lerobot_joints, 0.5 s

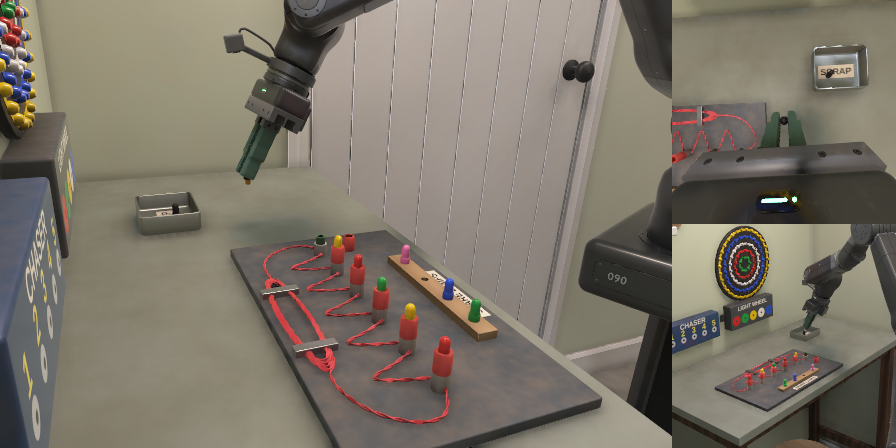R joints 43 47 68 15 41 148, 538 -471 112, 42 -15 -89, -35 -94 -1, 11. Torso joints 434. Base. Camera 983 146 318, -66 -66 -36, -71 70 3
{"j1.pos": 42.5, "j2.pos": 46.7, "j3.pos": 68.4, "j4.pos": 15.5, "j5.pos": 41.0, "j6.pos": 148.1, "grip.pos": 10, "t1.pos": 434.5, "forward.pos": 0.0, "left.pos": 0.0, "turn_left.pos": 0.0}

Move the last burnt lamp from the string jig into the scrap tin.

{"j1.pos": 47.6, "j2.pos": 58.6, "j3.pos": 46.0, "j4.pos": 12.4, "j5.pos": 49.0, "j6.pos": 154.1, "grip.pos": 0, "t1.pos": 434.5, "forward.pos": 0.0, "left.pos": 0.0, "turn_left.pos": 0.0}
